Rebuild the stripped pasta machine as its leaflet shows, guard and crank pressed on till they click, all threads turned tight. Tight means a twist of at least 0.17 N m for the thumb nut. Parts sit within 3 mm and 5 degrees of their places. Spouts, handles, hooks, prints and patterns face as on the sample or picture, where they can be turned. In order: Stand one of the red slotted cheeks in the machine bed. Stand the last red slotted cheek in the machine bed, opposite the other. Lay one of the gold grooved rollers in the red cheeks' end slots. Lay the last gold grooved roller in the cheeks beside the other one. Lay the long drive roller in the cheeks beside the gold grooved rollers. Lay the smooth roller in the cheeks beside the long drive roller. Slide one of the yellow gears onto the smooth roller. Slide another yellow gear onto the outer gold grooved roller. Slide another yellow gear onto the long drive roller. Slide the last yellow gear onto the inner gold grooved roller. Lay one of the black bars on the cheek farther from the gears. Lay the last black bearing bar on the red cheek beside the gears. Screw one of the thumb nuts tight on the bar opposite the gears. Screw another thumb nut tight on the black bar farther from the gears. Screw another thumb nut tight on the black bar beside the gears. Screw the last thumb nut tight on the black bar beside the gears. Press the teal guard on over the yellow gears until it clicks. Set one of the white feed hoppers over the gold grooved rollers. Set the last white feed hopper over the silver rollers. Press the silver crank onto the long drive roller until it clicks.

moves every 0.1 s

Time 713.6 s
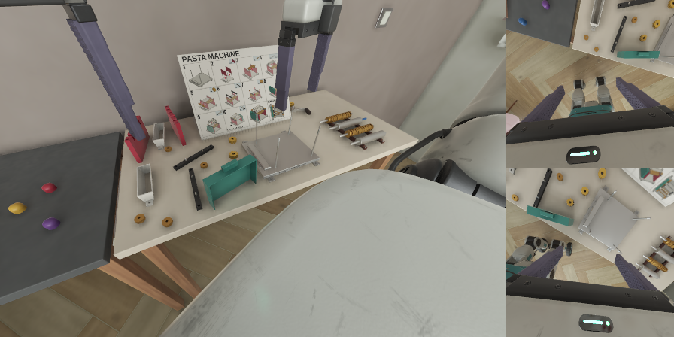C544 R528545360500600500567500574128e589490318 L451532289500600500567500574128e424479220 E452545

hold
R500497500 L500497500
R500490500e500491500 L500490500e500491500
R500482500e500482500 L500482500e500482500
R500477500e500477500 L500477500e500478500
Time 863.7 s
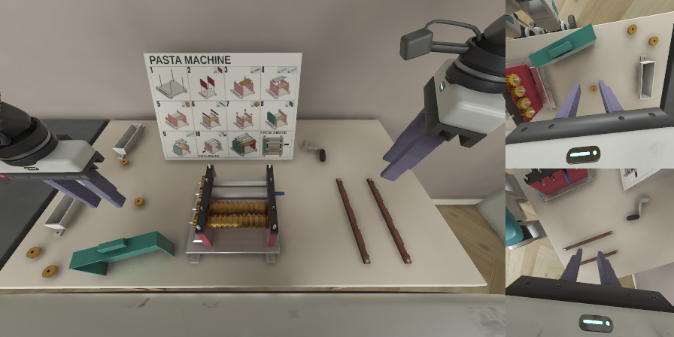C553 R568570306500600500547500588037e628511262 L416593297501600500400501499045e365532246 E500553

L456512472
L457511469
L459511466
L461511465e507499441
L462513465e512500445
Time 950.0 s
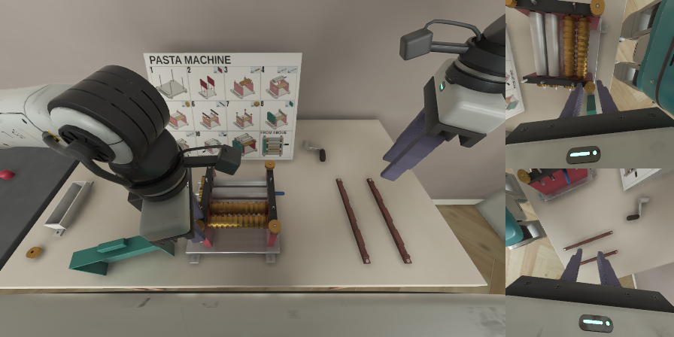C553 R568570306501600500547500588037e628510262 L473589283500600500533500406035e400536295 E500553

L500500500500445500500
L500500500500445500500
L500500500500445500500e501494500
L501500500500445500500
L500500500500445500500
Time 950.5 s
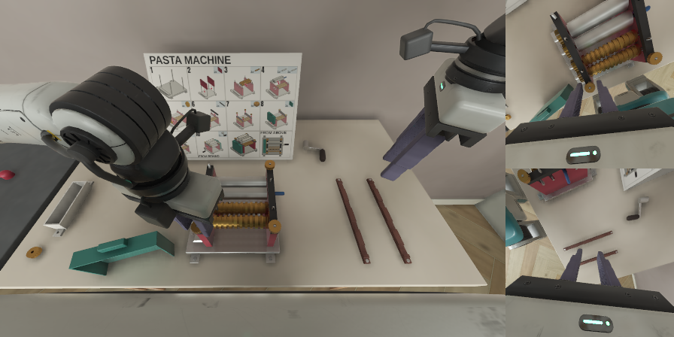C553 R568570306501600500547500588037e628510262 L473589283500600500598501481035e400533295 E500553

L500500500500445499500e498495499
L500500500500445499500
L500500500499445500500
L500500500499445500500e499493499
L500500500500445500500
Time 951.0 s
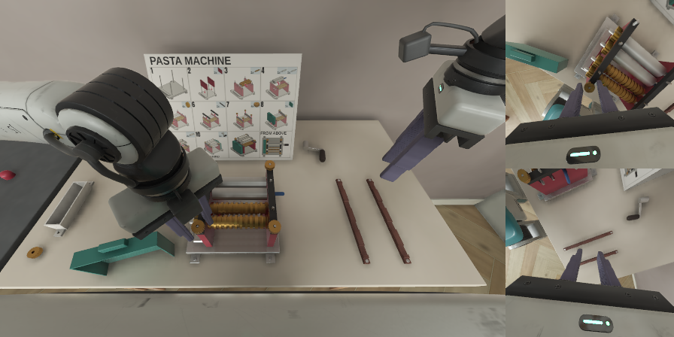C553 R568571306501600500547500588037e628510262 L473590283500600500566501575035e400531295 E500553

L500500500500445500500
L500500500500445500500
L500500500500445500500
L500500500500446500500e497491498
L500500500500446500500
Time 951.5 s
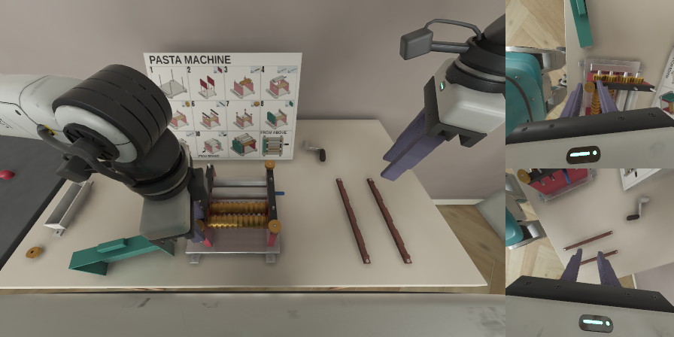C553 R568570306501600500547500588037e628510262 L473589283500600499469501595035e399527294 E500553

L500500500500445500500
L500500500501445500500
L500500500500445500500
L500500500500445500500
L500500500500445500500
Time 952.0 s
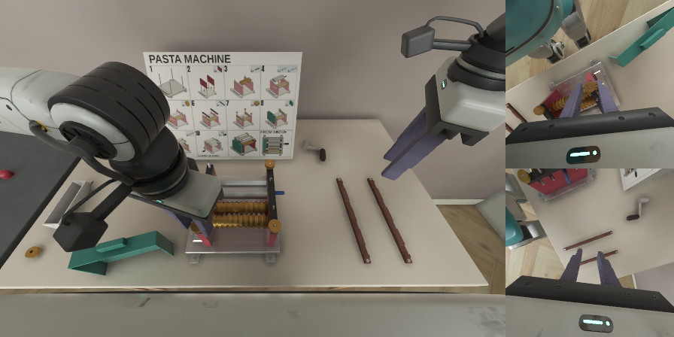C553 R568570306500600500547500588037e627510262 L473589283500600500405500531035e399524294 E500553

L500500500500445500500
L500500500500445500500e500491499
L500500500500445500500
L500500500500445500500
L500500500500449500500
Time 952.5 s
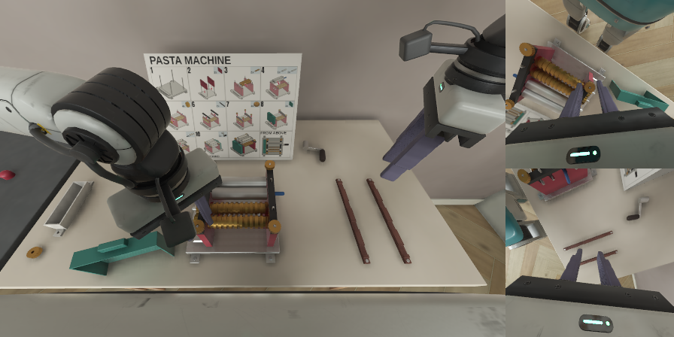C553 R568571306501600500547500588037e628510262 L473590283500600500425500434035e398521293 E500553

L500499500500469500500
L500500500500489500500
hold
L500500500500500500465
hold
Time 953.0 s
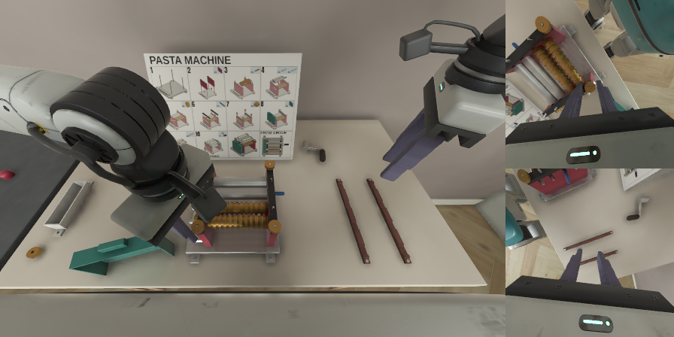C553 R568571306501600500547500588037e628510262 L473590283500600500456500410035e399520293 E500553

hold
hold
hold
hold
L500500500500523500500
L500500500500546500500
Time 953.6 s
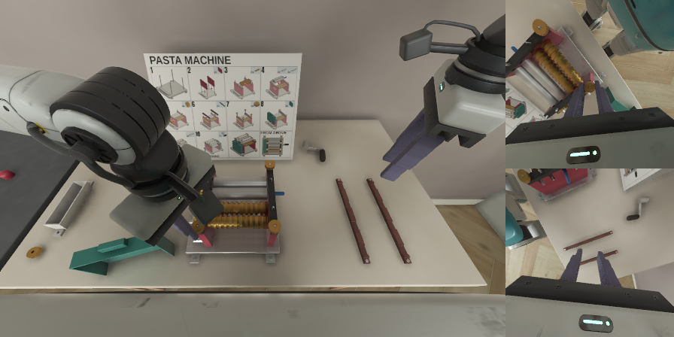C553 R568570306501600500547500588037e628510262 L473590283500600500444500417024e399521293 E500553

L500500500500554500500e501505501
L500500500500555500500
L500500500500555500500
L500500500500555500500
L500500500500555500500e502505501
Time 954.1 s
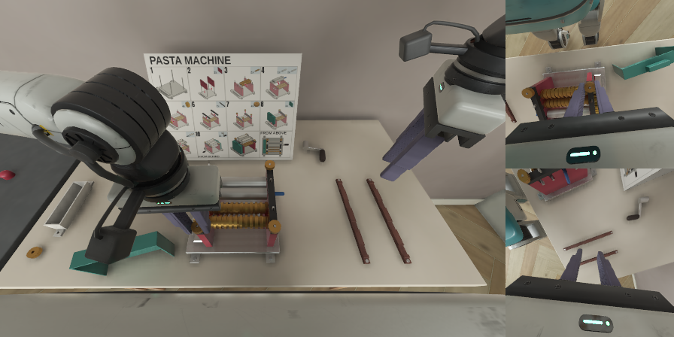C553 R568571306501600500547500588037e628510262 L473590283500600500400500506024e399525294 E500553

L500500500500555500500
L500500500500555500500
L500500500500555500500
L500500500500555500500e500504501
L500500500500555500500
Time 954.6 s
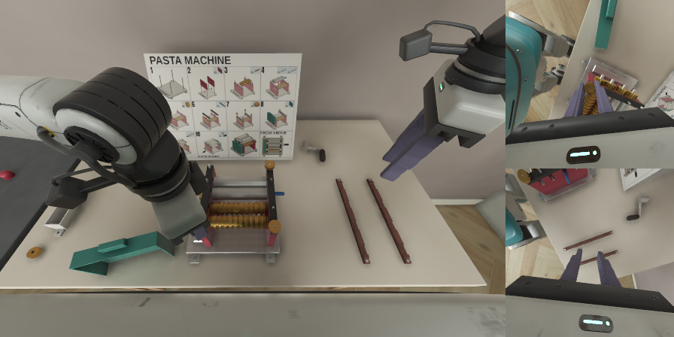C553 R568571306500600500547500588037e628510262 L473590283500600499454500589024e399528294 E500553

L500500500500555500500
L500500500500555500500
L500500500500555500500
L500500501500555500500e500501500
L500500501500555500500
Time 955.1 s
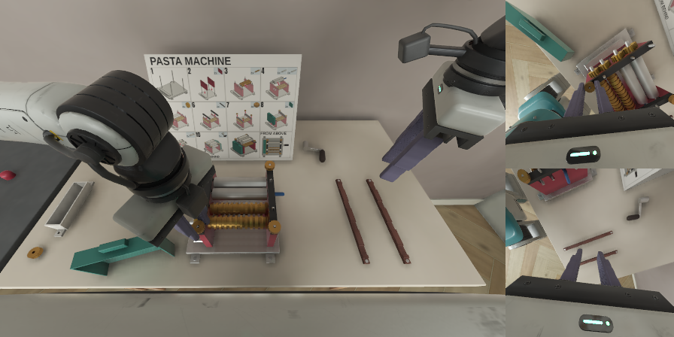C553 R568571306501600500547500588037e628511262 L473590283500600500545501589024e400531295 E500553

L500500501500555500500
L500500501500555500500
L500500501500555500500
L500500501500555500500
L500500501500555500500e499502500
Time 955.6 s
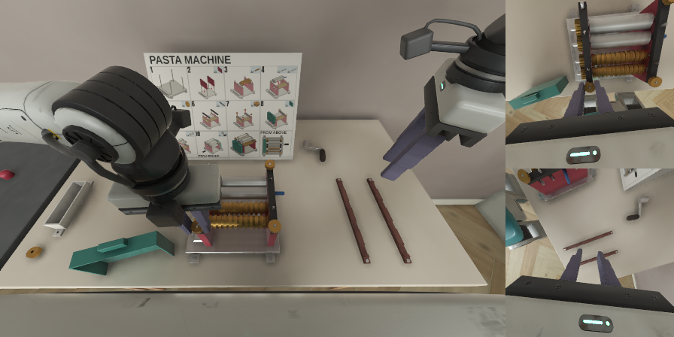C553 R568570306500600500547500588037e628510262 L473589283500600500600500496024e400533295 E500553

L500500501500554500500
L500500501500554500500
L500500501500555500500
L500501501500555500500
L500501501500555500500
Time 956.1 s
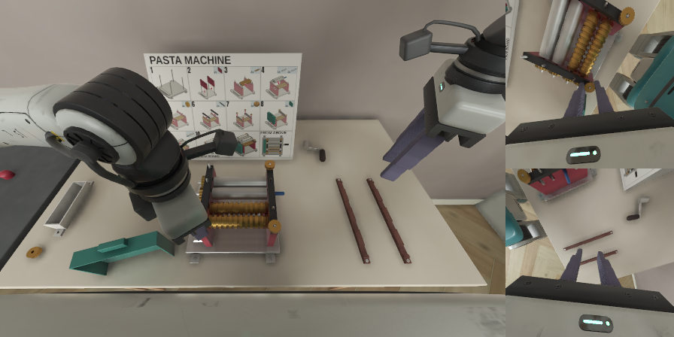C553 R568570306501600500547500588037e628510262 L473590283500600500548500412024e400536295 E500553

L500501501500551500510
L500501501500532500500e500500500
L500500501500512499500
hold
L500500499
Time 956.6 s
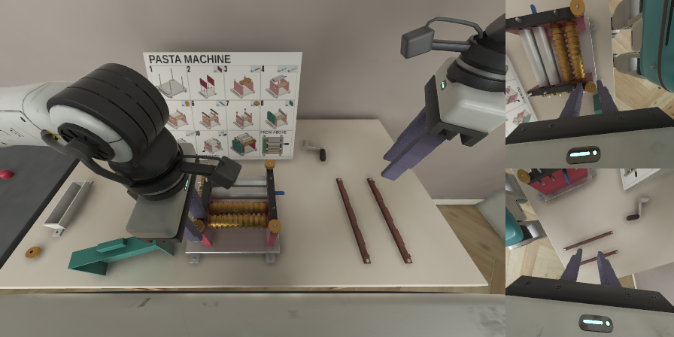C553 R568570306500600500547500588037e628510262 L473589283500600500500500400034e400536295 E500553

hold
hold
hold
L500500500500477500500
L500500500500453500500
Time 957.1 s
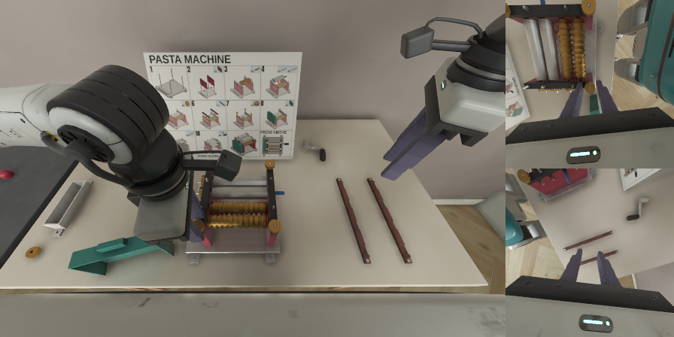C553 R568570306501600500547500588037e628510262 L473589283500600500524500403034e400536295 E500553

L500500500500445500500
L500500500500445500500
L500500500500445500500e500493500
L500500500499445500500
L500500500499445500500
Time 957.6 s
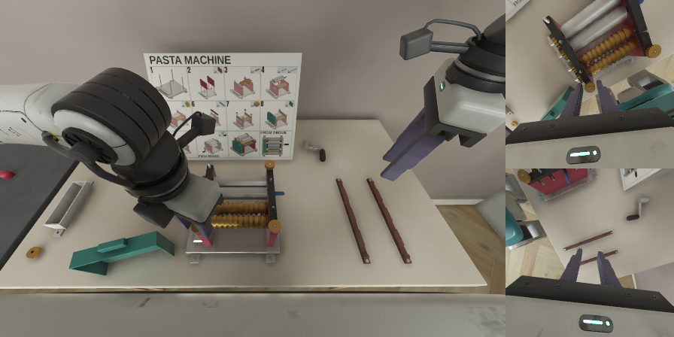C553 R568570306501600500547500588037e628510262 L473590283500600500596500472034e400534295 E500553

L500500500500445500500
L500500500500446500500
L500500500500446500500e498492499
L500500500500445500500
L500500500500445500500
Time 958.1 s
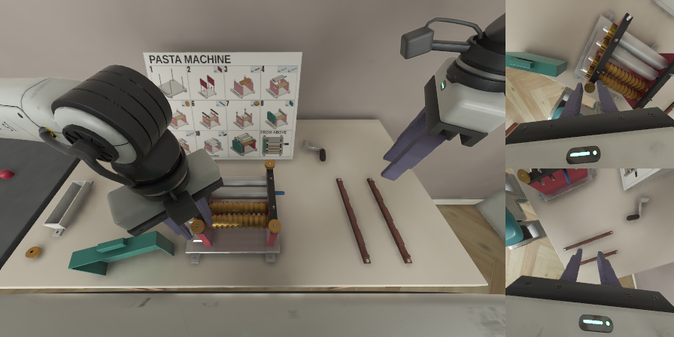C553 R568570306500600500547500588037e628510262 L473589283499600500580501560034e400530295 E500553

L500500500500445499500
L500500500500445499500
L500500500500445500500
L500500500500445500500
L501500500500445500500e498491499
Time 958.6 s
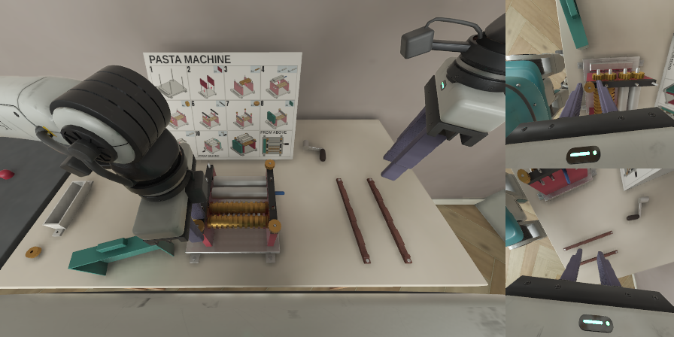C553 R568570306500600500547500588037e627510262 L473589283500600500479500598034e399529294 E500553

L500500500500445500500
L500500500500445500500
L500500500500445500500
L500500500500445500500
L500500500500445500500
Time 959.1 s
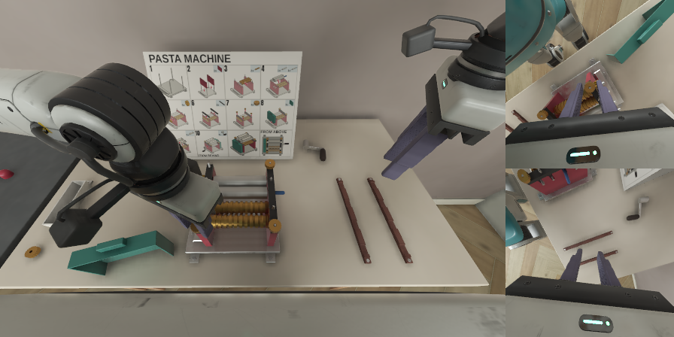C553 R568569306500600500547500588037e628510262 L473589283500600500409500541034e399525294 E500553

L500500500500445500500
L500500500500446500500
L500500500500446500500e499491499
L500500500500445500500
L500500500500445500500
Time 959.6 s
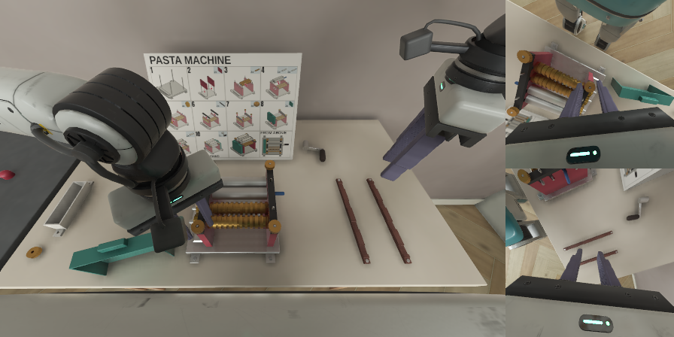C553 R568570306501600500547500588037e628510262 L473590283500600500425500434034e399522294 E500553

L500500500500449500500
L500499500500468500500
L500500500500489500500
hold
L500500500500500500466
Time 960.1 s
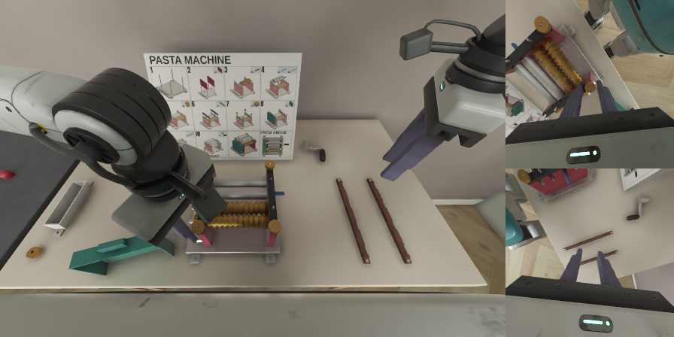C553 R568570306501600500547500588037e628510262 L473590283500600500455500411034e399521293 E500553

hold
hold
hold
hold
hold
L500500500500523500500
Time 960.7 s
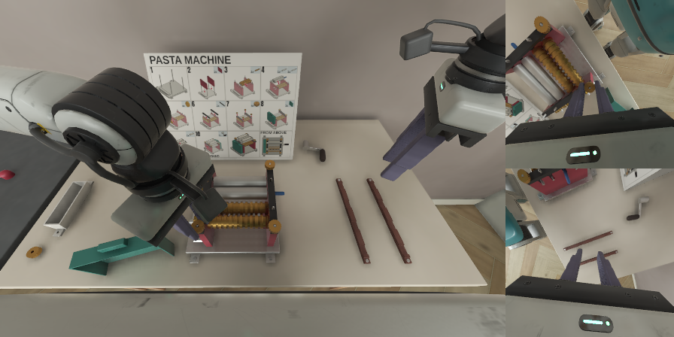C553 R568570306501600500547500588037e628510262 L473590283500600500452500413025e399521293 E500553

L500500500500545500500
L500500500500553500500e501505501
L500500500500554500500
L500500500500554500500
L500500500500554500500
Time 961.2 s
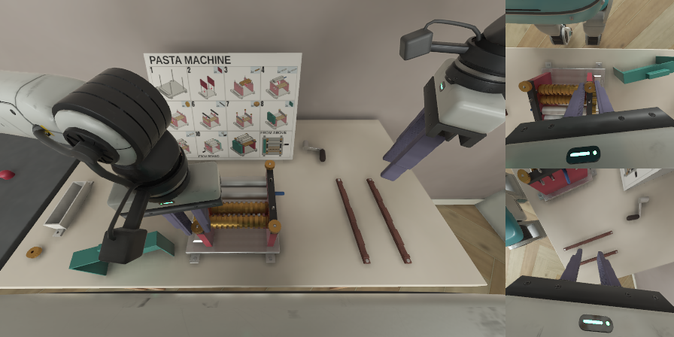C553 R568570306500600500547500588037e628510262 L473590283500600500400500494025e399524294 E500553

L500500500500554500500e499502500
L500500500500554500500
L500500500500554500500
L500500500500554500500
L500500500500554500500
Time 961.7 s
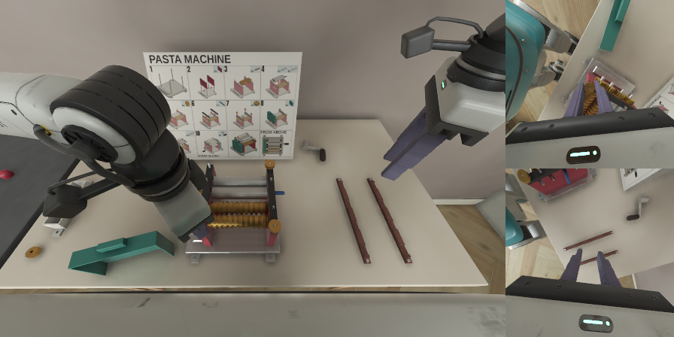C553 R568570306500600500547500588037e628510262 L473589283500600500442500582025e399526294 E500553

L500500500500554500500
L500500500500554500500e500504501
Re501500500 L500500500500554500500
L500500500500554500500
L500499500500554500500
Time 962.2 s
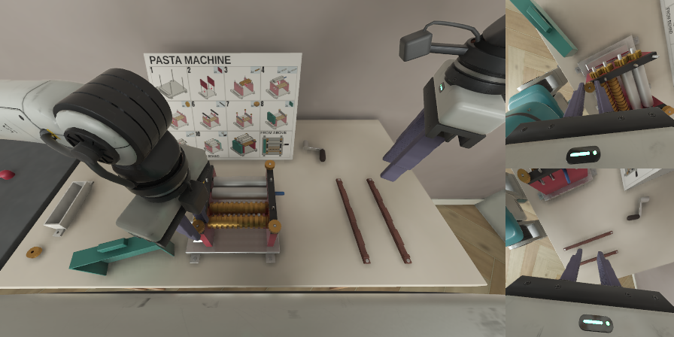C553 R568571306500600500547500588037e628511262 L473590283500600500530500595025e399530295 E500553

L500499500500554500500e499501500
L500499500500553500500
L500499501500553500500
L500499501500554500500
L500499501500554500500
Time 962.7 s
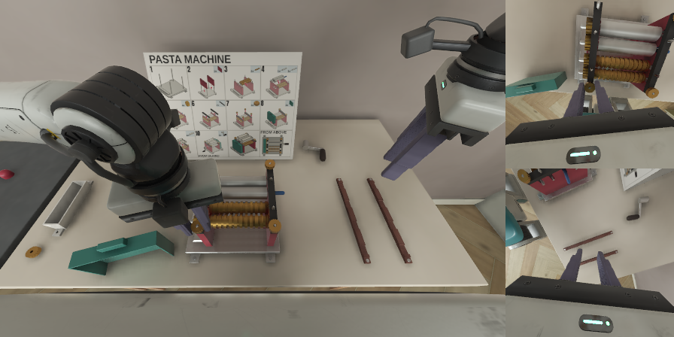C553 R568570306500600500547500588037e628510262 L473589283500600500599500515025e400532295 E500553

L500499501500553500500e501502500
L500499500500546500500
L500499500500538500500
L500499501500535500500
L500499501500532500500
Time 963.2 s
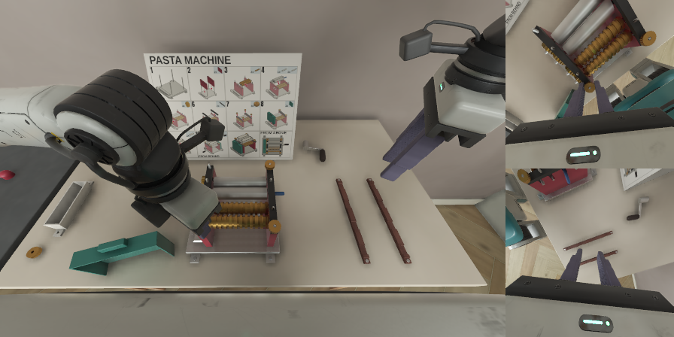C553 R568571306501600500547500588037e628510262 L473590283500600500580500440025e400535295 E500553

L500499501500520500500
hold
L500499501500501500500
hold
L500499501500502500500
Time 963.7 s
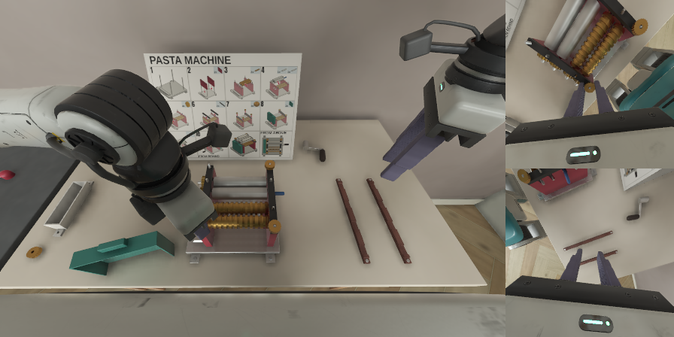C553 R568570306500600500547500588037e628510262 L473590283500600500572500431025e400535295 E500553

L500499501500513500500
L500499501500525500500
L500499501500531500500
L500499501500530500500e499499500
L500499501500519500500
